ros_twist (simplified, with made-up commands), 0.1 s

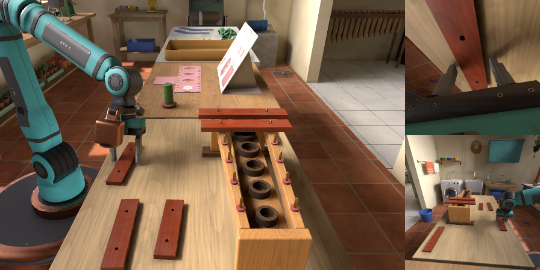R 410 -291 19, -5 -31 -95, 99 -16 0, 62. Camera 581 -1049 506, 7 87 -48, 100 -8 0

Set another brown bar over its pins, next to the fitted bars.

twist: {linear: {x: 0.000, y: 0.000, z: 0.000}, angular: {x: 0.00, y: 0.00, z: 0.00}}
gripper: {position: 0.062}
